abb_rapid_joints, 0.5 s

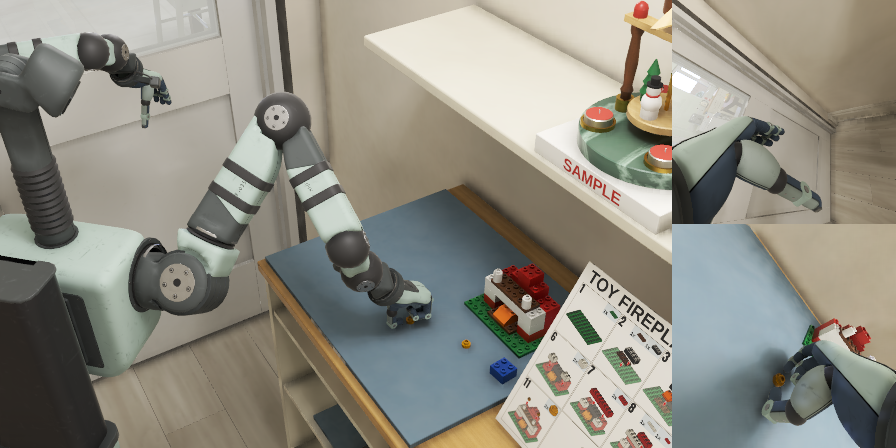R joints 140 17 -84 135 -54 17 -22, 251 -535 15, 1 -1 -100, 70 -72 2, 15, tips 14 20 90, 14 59 91, 5 37 62, -8 34 55. L joints 155 10 53 93 57 -26 -8, 516 58 233, 0 0 -100, -100 0 0, 81, tips 13 10 103, 18 -89 104, 3 -89 105, -11 -90 102. Torso joints 648. Base. Camera -806 -761 1063, 75 25 -61, 28 -96 -5
T_ROB_R: MoveAbsJ [140.4,17.1,-83.9,134.8,-53.9,17.2,-21.9], vmax, fine, tool0;
T_ROB_R: g_MoveTo 15.3;
T_ROB_R: Set_thumb [14.0,19.8,90.5];
T_ROB_R: Set_index [14.0,58.5,91.5];
T_ROB_R: Set_middle [5.3,36.8,62.1];
T_ROB_R: Set_ring [-7.9,33.6,55.2];
T_ROB_L: MoveAbsJ [154.9,9.9,52.8,93.3,56.6,-25.6,-8.1], vmax, fine, tool0;
T_ROB_L: g_MoveTo 80.6;
T_ROB_L: Set_thumb [12.6,10.3,103.3];
T_ROB_L: Set_index [17.8,-89.0,104.3];
T_ROB_L: Set_middle [3.4,-89.5,105.3];
T_ROB_L: Set_ring [-10.6,-90.1,102.1];
Set_torso [648.1];
Set_base [0.0,0.0,0.0];

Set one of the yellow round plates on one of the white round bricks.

T_ROB_R: MoveAbsJ [139.6,18.3,-82.6,134.2,-53.6,18.6,-21.8], vmax, fine, tool0;
T_ROB_R: g_MoveTo 15.2;
T_ROB_R: Set_thumb [13.9,20.0,90.5];
T_ROB_R: Set_index [13.9,58.4,91.5];
T_ROB_R: Set_middle [5.3,36.8,61.7];
T_ROB_R: Set_ring [-8.0,33.7,54.7];
T_ROB_L: MoveAbsJ [154.9,9.8,52.8,93.3,56.6,-25.7,-8.1], vmax, fine, tool0;
